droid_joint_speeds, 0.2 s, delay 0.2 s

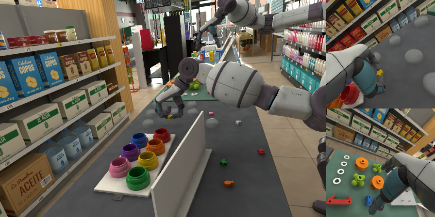R joints 104 22 -67 102 47 -98 67, 763 58 272, 0 0 -100, 100 0 0, 119, tips 21 -14 152, 30 130 154, 6 130 155. L joints 34 50 10 96 39 -74 18, 686 643 31, 0 0 -100, -94 -34 0, 8, tips 25 -36 133, 27 -75 135, 9 -54 86. Torso joints 465. Base. Camera 179 1320 402, 58 -73 -35, -80 -58 -12

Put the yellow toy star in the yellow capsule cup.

[0.00, 0.00, 0.00, 0.00, 0.00, 0.00, 0.00, 0.00, 0.000, 0.000, 0.000, 0.000, 0.000, 0.000, 0.000, 0.000, 0.000, -0.15, 0.18, 0.31, -0.24, 0.29, 0.07, -0.34, 1.00, 0.000, 0.000, 0.000, 0.000, 0.000, 0.000, 0.000, -0.001, -0.012, 0.000, 0.000, 0.000, 0.00]
